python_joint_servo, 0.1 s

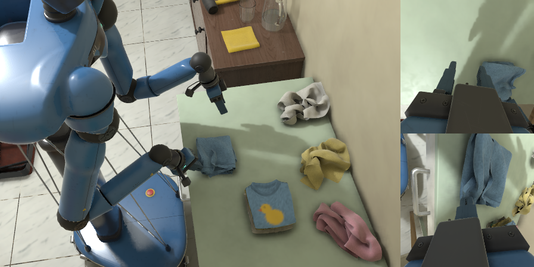R joints -31 -34 132 -4 -63 -82, 329 -87 847, 54 24 -81, 74 32 59, 2. L joints -10 -2 126 6 -104 14, 453 128 911, 31 -16 -94, 1 -99 17, 46. Torso joints 675. Base. Camera 297 -898 2172, 4 58 -81, 99 -13 -5
right.servo_j([-0.532, -0.587, 2.308, -0.078, -1.097, -1.434])
right.gripper.move(0.002)
left.servo_j([-0.169, -0.036, 2.193, 0.111, -1.817, 0.249])
left.gripper.move(0.046)
torso.move(0.675)
base.move(0.000, 0.000, 0.000)

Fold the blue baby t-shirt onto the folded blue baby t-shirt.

right.servo_j([-0.384, -0.582, 2.299, 0.098, -1.083, -1.720])
right.gripper.move(0.001)
